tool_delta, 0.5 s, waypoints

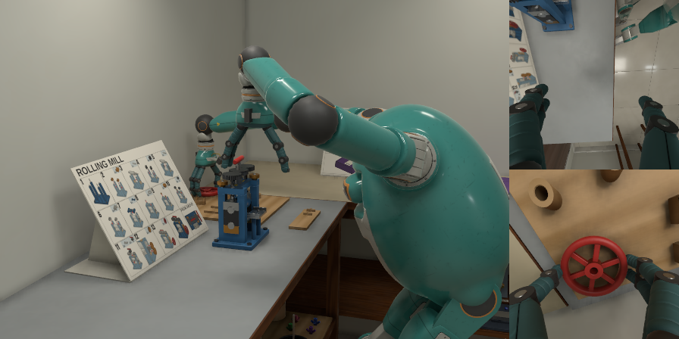R -174 540 2110, 0 100 0, -63 0 -77, 87, tips 0 -53 146, 12 51 147, -12 51 147. L 0 294 1385, 0 100 -1, 90 -1 -43, 126, tips 0 75 145, 12 -74 147, -12 -74 147. Base. Camera 1369, 0 22 98, 100 1 0

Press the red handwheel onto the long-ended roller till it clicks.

R500500486497501502485t500539493i500469496m500470496 L501497504500502500495t500494500i500505500m500505500 B500500500
